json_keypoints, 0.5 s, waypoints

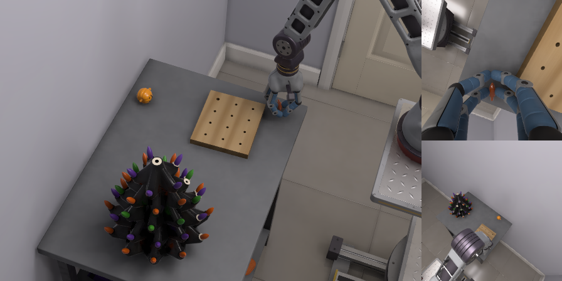R 691 -23 33, -4 6 -100, 89 46 0, 0, tips 18 -7 146, 18 6 146, -18 13 147, -18 -11 147. Camera 486 1271 1545, 18 -58 -79, -93 -35 4
{"arm": {"points": [695.4, -30.5, 152.8, 682.2, -28.0, 33.1, 700.0, -18.8, 33.0], "thumb": [18.4, -7.4, 146.0], "index": [18.4, 5.8, 145.9], "middle": [-18.4, 12.7, 146.7], "ring": [-18.4, -11.5, 146.7]}}

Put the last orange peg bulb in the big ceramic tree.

{"arm": {"points": [744.7, -48.8, 192.9, 719.9, -3.9, 84.0, 738.7, 2.9, 84.4], "thumb": [18.4, -5.6, 145.1], "index": [18.4, 2.7, 144.4], "middle": [-18.4, 7.5, 144.8], "ring": [-18.4, -6.4, 144.9]}}
